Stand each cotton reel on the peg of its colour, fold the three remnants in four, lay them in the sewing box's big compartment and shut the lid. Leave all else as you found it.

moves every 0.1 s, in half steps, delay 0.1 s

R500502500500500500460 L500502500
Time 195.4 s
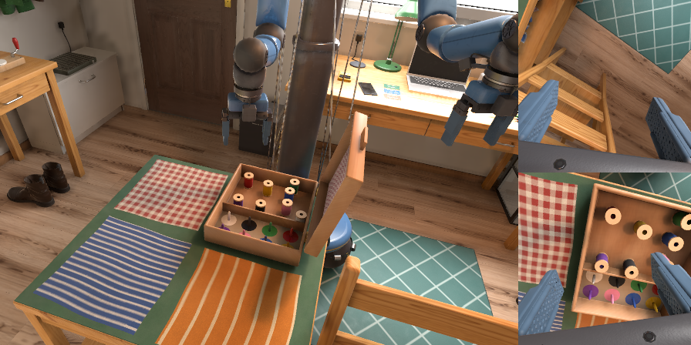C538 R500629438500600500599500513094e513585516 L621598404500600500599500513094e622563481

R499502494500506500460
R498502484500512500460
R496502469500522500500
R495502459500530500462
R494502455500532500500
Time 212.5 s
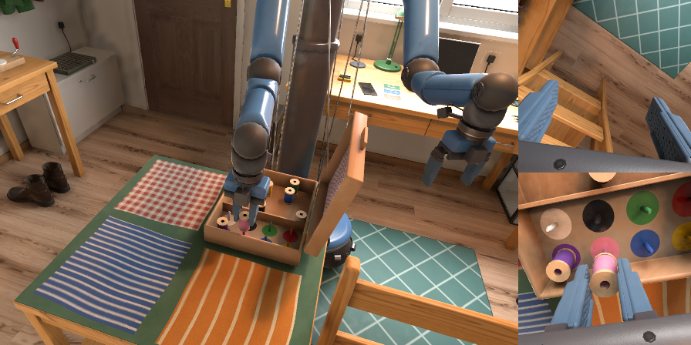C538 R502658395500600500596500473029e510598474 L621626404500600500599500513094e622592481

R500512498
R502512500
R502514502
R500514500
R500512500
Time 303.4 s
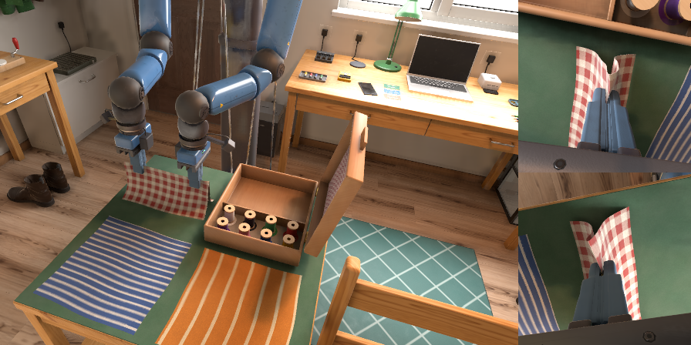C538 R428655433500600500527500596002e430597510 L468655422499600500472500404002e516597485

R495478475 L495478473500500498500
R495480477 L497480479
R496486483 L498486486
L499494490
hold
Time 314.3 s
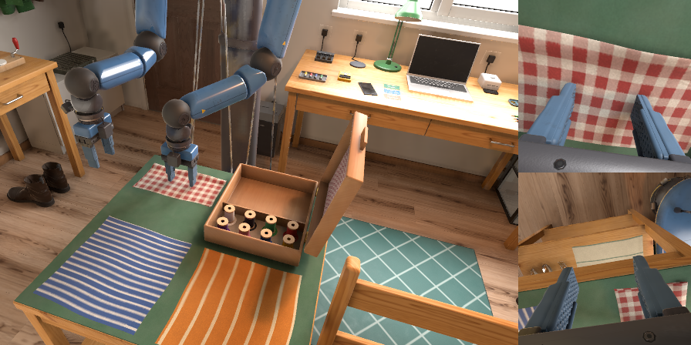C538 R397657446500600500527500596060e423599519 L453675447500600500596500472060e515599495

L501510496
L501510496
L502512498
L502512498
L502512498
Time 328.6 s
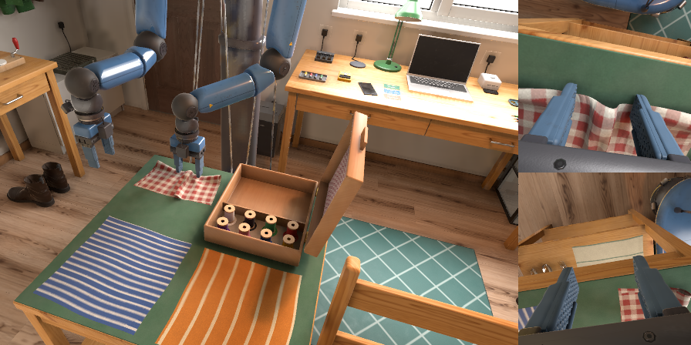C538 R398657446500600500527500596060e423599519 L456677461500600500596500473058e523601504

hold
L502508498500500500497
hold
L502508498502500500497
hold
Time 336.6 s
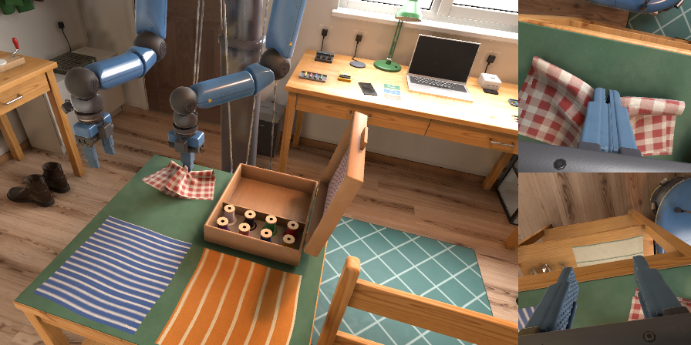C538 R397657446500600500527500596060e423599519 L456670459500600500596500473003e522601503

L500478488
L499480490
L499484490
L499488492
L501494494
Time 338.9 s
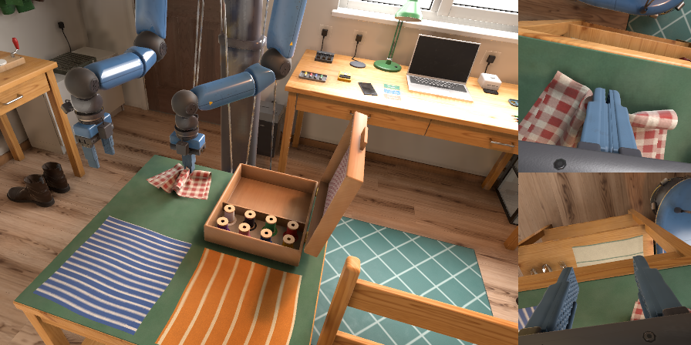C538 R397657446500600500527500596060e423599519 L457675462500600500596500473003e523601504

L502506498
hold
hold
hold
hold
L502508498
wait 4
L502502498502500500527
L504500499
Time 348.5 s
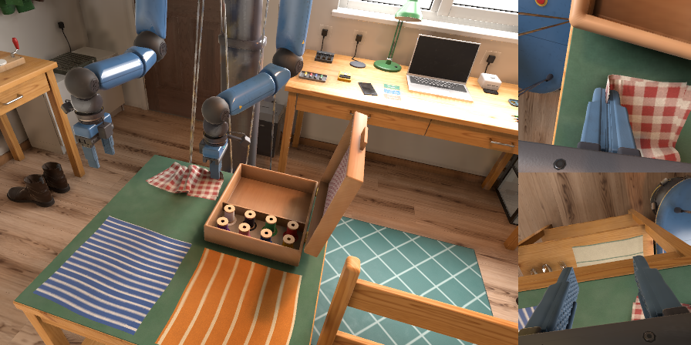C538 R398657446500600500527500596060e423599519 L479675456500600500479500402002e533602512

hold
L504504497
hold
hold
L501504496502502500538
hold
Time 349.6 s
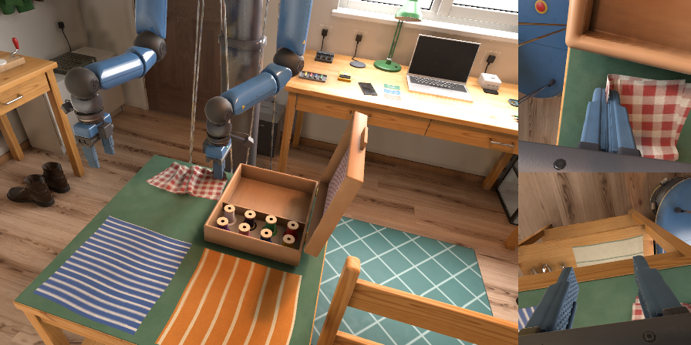C538 R397657446500600500527500596060e423599519 L481675456501600500476500403002e534602512

hold
hold
hold
hold
hold
L500490498
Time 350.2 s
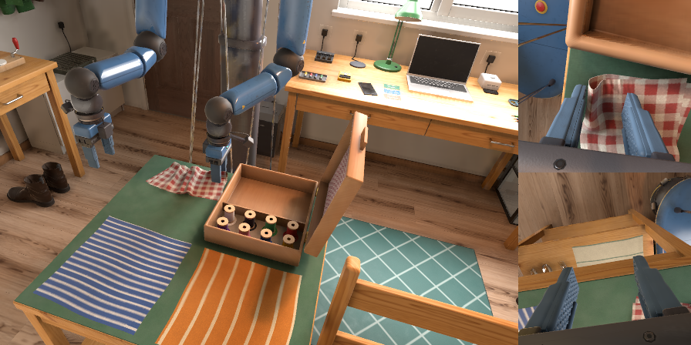C538 R397657446500600500527500596060e423599519 L481675456501600500476500403040e534602512

L500476498
L502472498
L502472498500500502500
L502472498
L502474496
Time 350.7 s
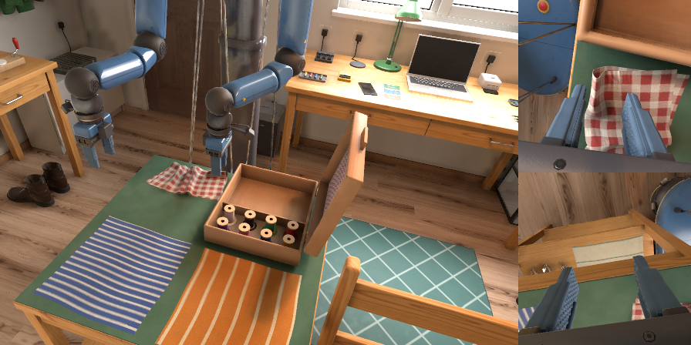C538 R397657446500600500527500596060e423599519 L481668456500600500476500403040e535602514

L502486496
hold
hold
R516506498500502500473 L499504490500496500493
R532508500500504500500 L498506482500492500500
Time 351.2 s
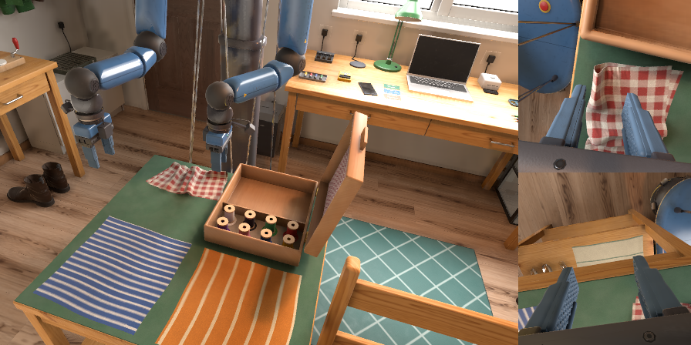C538 R397657446500600500527500596060e423599519 L481664456500600500476500403040e535602514

R548510500500506500500 L497506473502490500500
R561512500500506500500 L496506467502488500500
R564514502502506500500 L494508465500486500500
R564514502502508500500 L494508467500486500500
R564514502500508500500 L494506467500486500500
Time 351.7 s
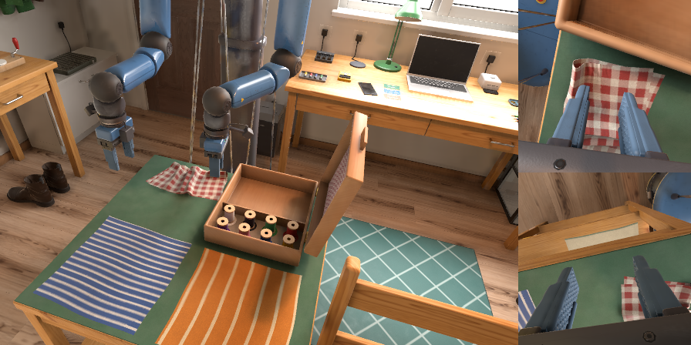C538 R413659447500600500533500594060e426600522 L479665449500600500487500401033e531602509

R564514502500508500500 L494508467500486500500
R564514502500508498500 L498512471500488498500
R564514502500506498500 L499516478500490500500
R560518502500506500500 L498522484
R553526499500506500500 L499528490
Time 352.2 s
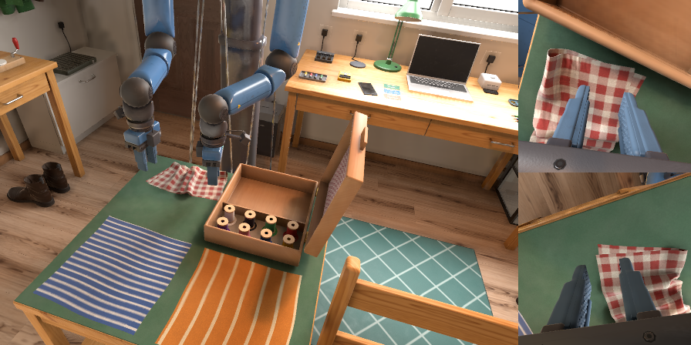C538 R429662448500600500539500592033e430601524 L478667443500600500498500400033e527602504

R535542496 L501530494
R519554496500502498500 L501532496
R508552497 L501528496
R504542497 L501522496
R504524497
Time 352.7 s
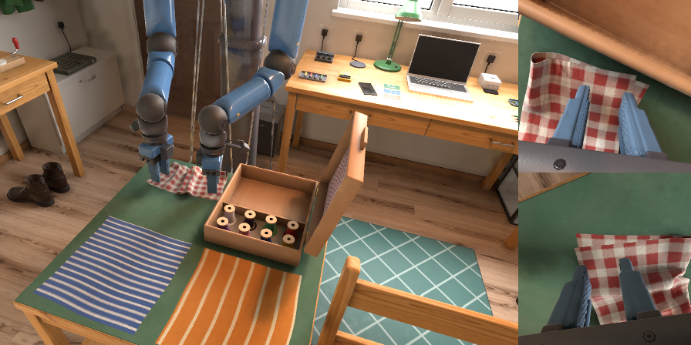C538 R437673449500600500542500591033e431600523 L478674442500600500499500400033e526601502

R502510496 L502506498
hold
hold
L501504496
R501506496 L501506496
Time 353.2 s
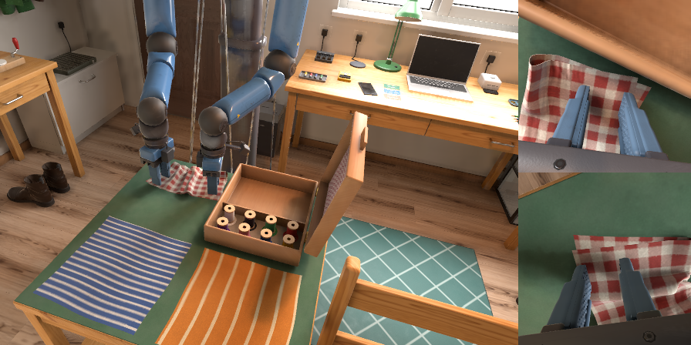C538 R437675448500600500542500591033e431600523 L478675442500600500499500400033e526601502

R501508496 L501508496
R502510496 L501510496
R502510496 L502510496
R501510496 L502510498
R500508498 L502510498
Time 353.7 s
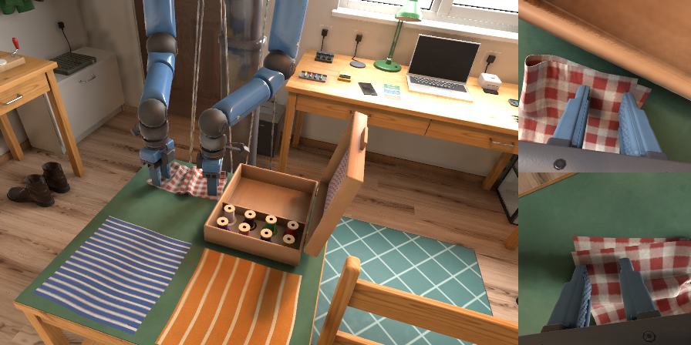C538 R437676448500600500542500591033e431600522 L478677442499600500499500400033e526601502

hold
R502506496
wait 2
R501506496500500500497 L502510498500500498497
R501508496
R501510496
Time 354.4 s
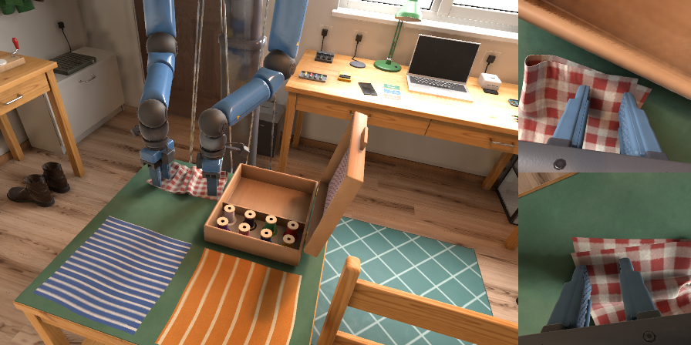C538 R437677449500600500542500591033e431600522 L478677442500600500499500400033e526601502

hold
R501510496502500500497 L502510496502500500497
R501510496502500500497
R501510496500500500497 L502508496500500500497
R502512496500500500497 L502510496
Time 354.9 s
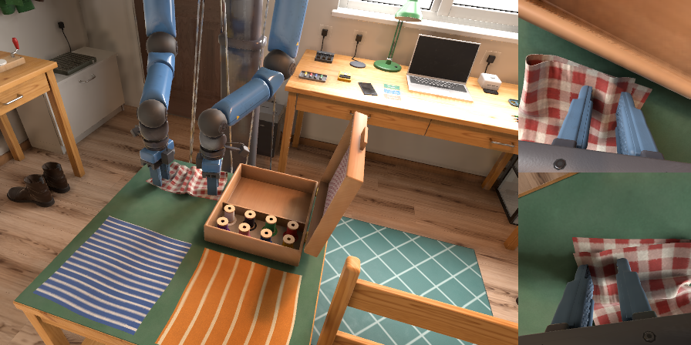C538 R437677448500600500542500591028e431600522 L478677442500600500499500400028e526601501

R502512498500500500497 L502510498500500500497
R500510498500500500497
R501510496502500500497 L502510496502500500497
R501510496502500500497
R501510496500500500497 L502512496500500500497
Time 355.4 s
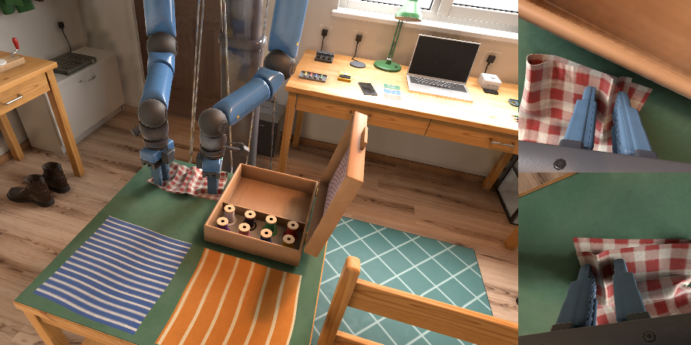C538 R437677449500600500542500591022e431600522 L478677442500600500499500400021e526601502

R501510496500500500497
R501510496500500500497 L502510498500500498497
R501512496502500500497
R501510496502500500497 L502510496502500500497
R501510496500500500497
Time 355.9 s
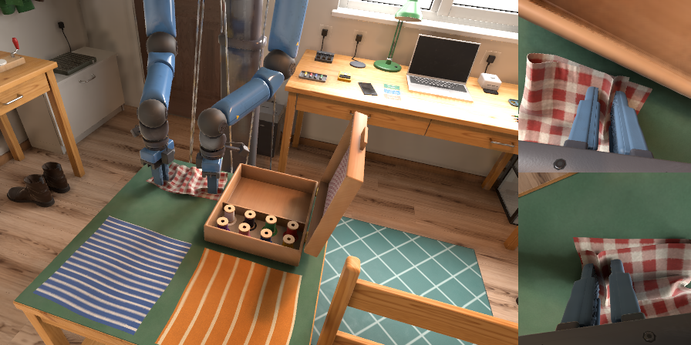C538 R437677449500600500542500591016e431600522 L478677442500600500499500400016e526601502

R501510496500500500497 L502510496500500500497
R500512498500500500497
R500510498502500500497 L502510498502500500497
hold
R501510496500500500497 L502512496500500500497
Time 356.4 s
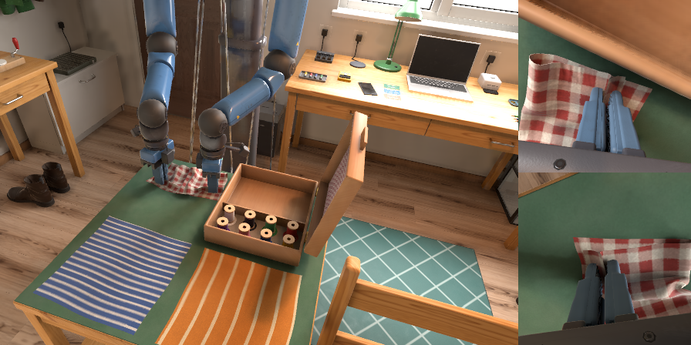C538 R437677449500600500542500591009e431600522 L478677442500600500499500400007e526601501

R501512496
R502512498502500500497 L502510498
R502510498
hold
R500510498500500500506
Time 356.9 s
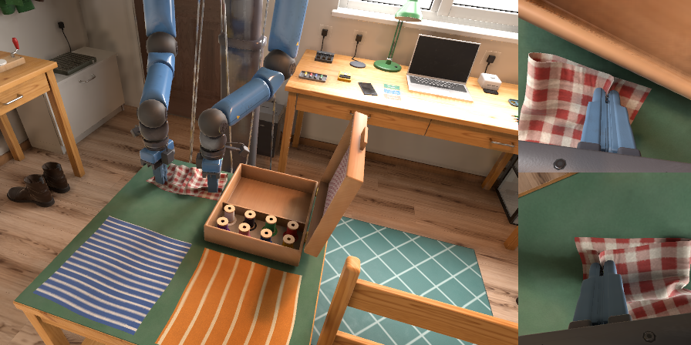C538 R437677448500600500542500591002e431600522 L478677441500600500499500400002e526601502

hold
hold
hold
hold
hold
R498500498502498500504 L501498496502504498497
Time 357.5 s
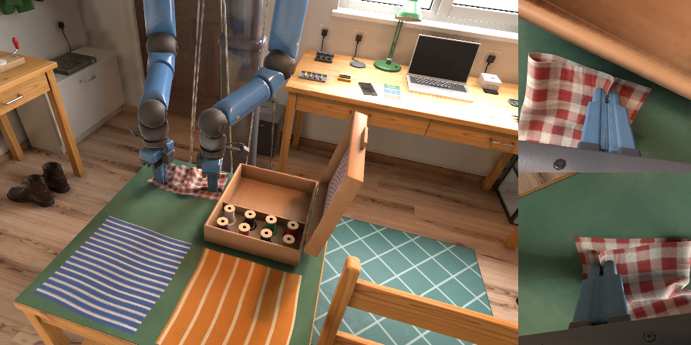C538 R437677448500600500542500591002e431600522 L478677441500600500499500400002e526601502

R496486499502494500500 L499484494502508498500
R492468497500492500500 L497468492500512500500
R490458499500490500500 L497458492500516500504
R488454498502490500500 L495454489500518500500
R488454497502490502500 L494454487502518500500
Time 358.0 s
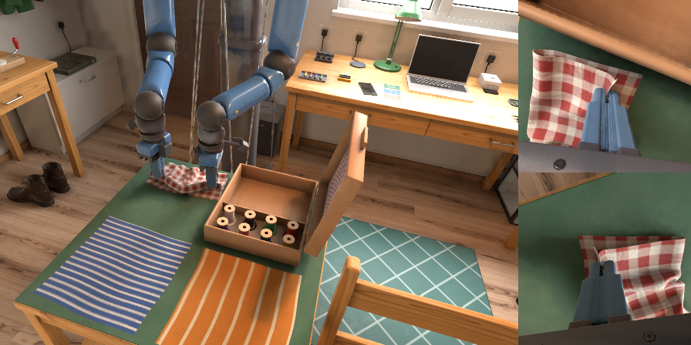C538 R435670449500600500537500593002e431601524 L477670440500600500490500401002e526601502

R491456495502490502500 L494454487502518500500
R489458493502490500500 L494456483500516500500
R488458486500492500500 L495458479500512498500
R488460482500494500500 L493460475502508498500
R489462476 L492462471
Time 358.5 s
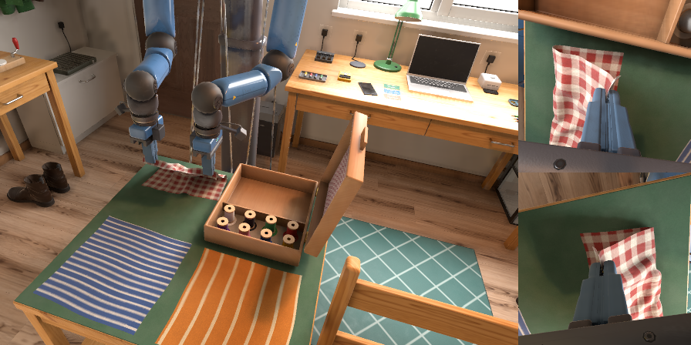C538 R432656448500600500528500596002e430600524 L475656437500600500475500403002e524601499

R490464470 L492466467
R488466466 L490466465500500500500
R488466466 L491466463
R488464466 L490466465
R488464466 L490466465
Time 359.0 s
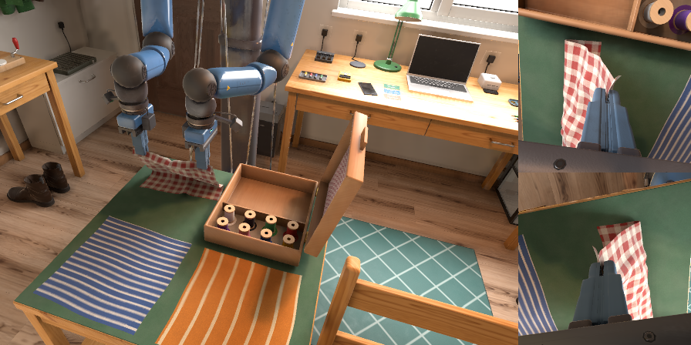C538 R429646442500600500527500596002e430599516 L472645430501600500473501404002e519599491

R488466464 L489466462
R489468462 L491466463
R489470462 L491468461
R489470458 L489472458
R489472456 L489474456
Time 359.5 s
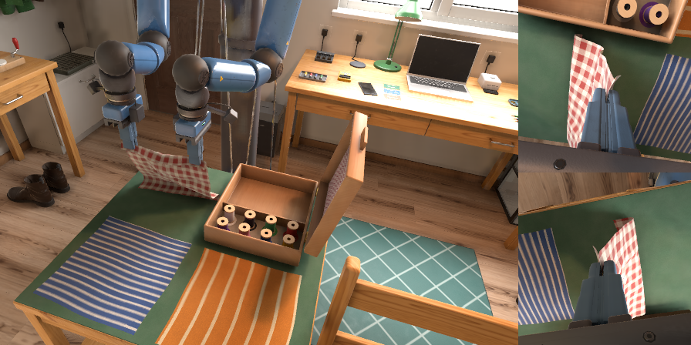C538 R425634432500600500527500596002e429595506 L469634419501600500473501404002e514595481

R487476456 L489474456
R488476454 L490476454
R490476454 L489476456
R493480463 L491480463
R494488471 L494486471
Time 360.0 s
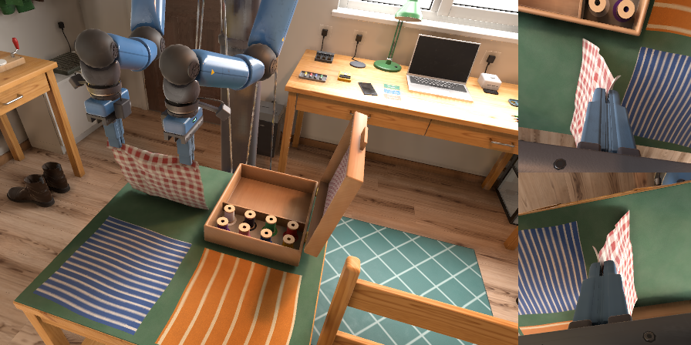C538 R421626421500600501527500596002e428589493 L466626408501600501473501404002e509589470

R498494482 L496494483
R501500492
L501504496
hold
hold
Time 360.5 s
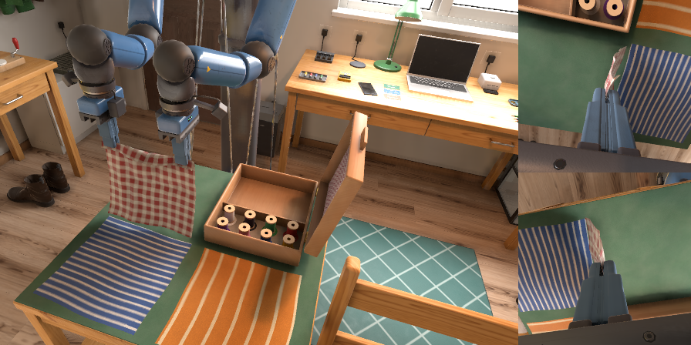C538 R420623417500600500527500596002e427587490 L465623405501600501473501404002e507587467

hold
hold
R501504492
hold
hold
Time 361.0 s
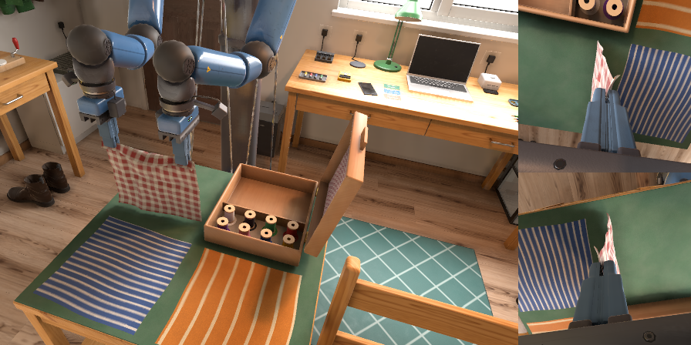C538 R420623417500600500527500596002e427587490 L465623404501600500473501404002e507587467

hold
hold
hold
hold
hold
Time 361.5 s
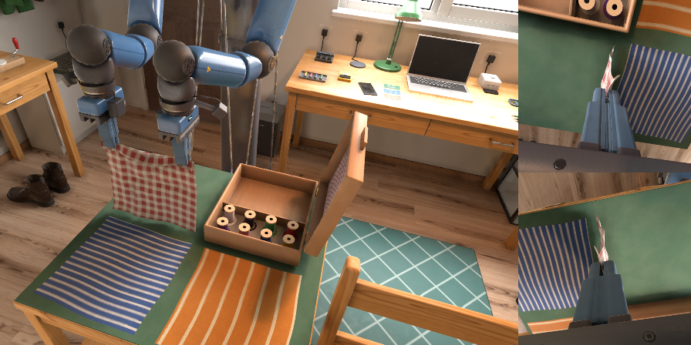C538 R420623417500600500527500596002e427587490 L465623405501600500473501404002e507587467

hold
hold
hold
hold
hold
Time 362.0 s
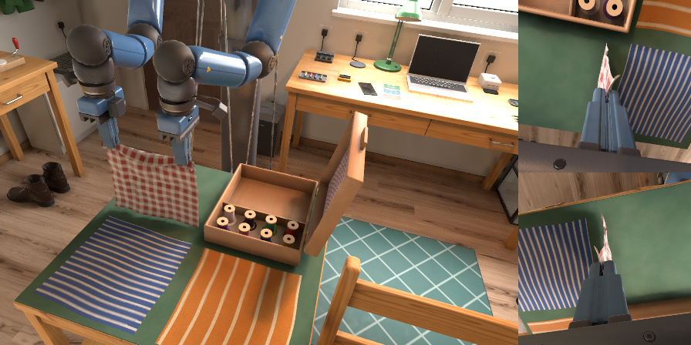C538 R420623417500600500527500596002e427587490 L465623405501600500473501404002e507587467

hold
hold
hold
hold
hold
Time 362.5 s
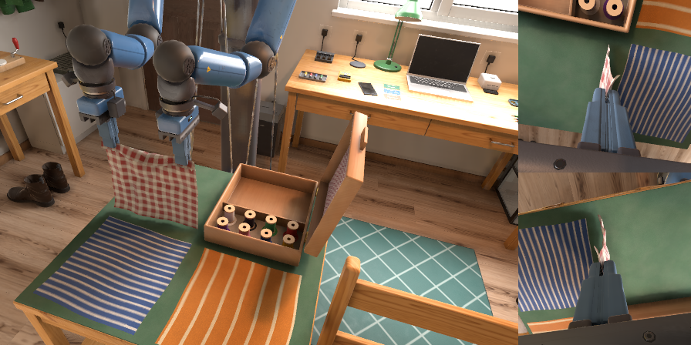C538 R420623417500600500527500596002e427587490 L465623405501600500473501404002e507587467

hold
hold
hold
hold
hold
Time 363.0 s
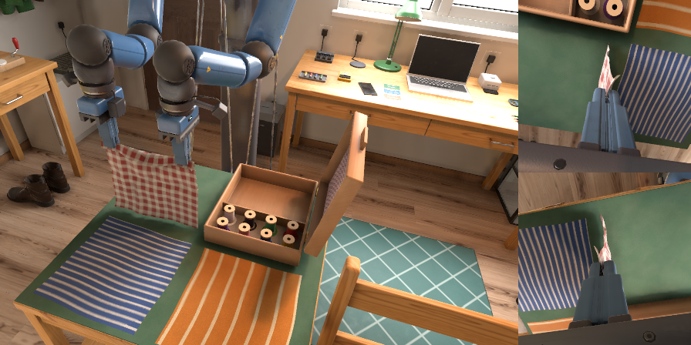C538 R420623417500600500527500596002e427587490 L465623405501600500473501404002e507587467

hold
hold
R502514502 L504512502
R503524508 L505522509
R504530515 L506532515
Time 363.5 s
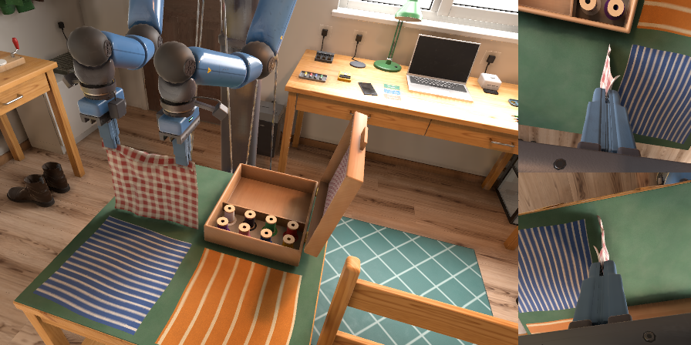C538 R420624417500600500527500596002e427587491 L465624405501600500473501404002e507587468

R506536519 L508538519500500502500
R507538523498500500500 L509538521498500502500
R509536523496500499500 L511536524496502501500
R509536525496500501500 L511534526496502501500
R511534526496500501500 L509534527496500501500
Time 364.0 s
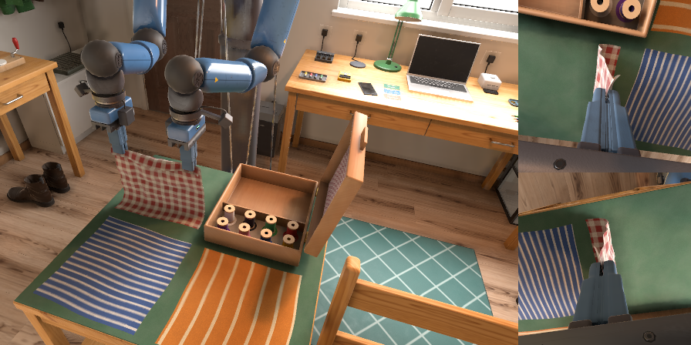C538 R422633425500600498527502596002e428592499 L467634412499600498472498404002e511592475

R511534526496500501500 L509534527496500501500
R509534525496500501500 L509534525496500501500
R509534525496500501500 L511534526
R509534525496500501500 L511534526498500502500
R511534526496500501500 L509534525496500501500
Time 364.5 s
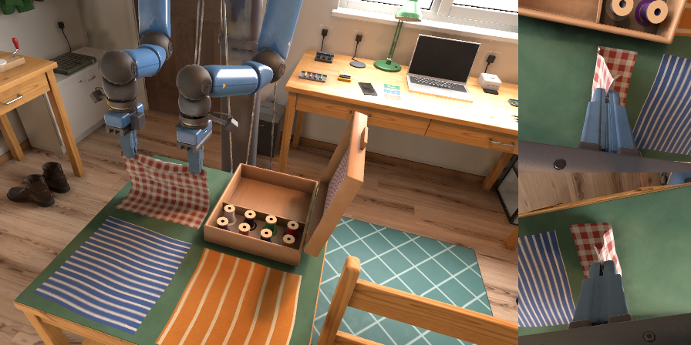C538 R424642433498600494527506596002e429597511 L469642420498600494473494404002e516597485

R511536526496500501500 L509534527496500501500
R509534525496500501500 L511534528496500501500
R509534527 L511534526496500501500
R511534526496500501500 L511534526496500501500
R511534526496500501500 L509534525496500501500
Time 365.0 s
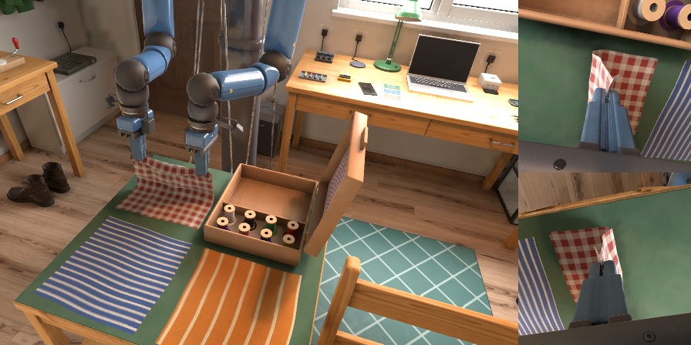C538 R427650441497599490527510596002e429600522 L472650429497599490473489404002e522600495

R509534527496500501500 L509534525496500501500
R509534527496500501500 L511532528496500501500
R511532528496500501500 L510532530496500501500
R510530530494500501500 L510532530496500501500
R510530530494500501500 L511530528496500501500
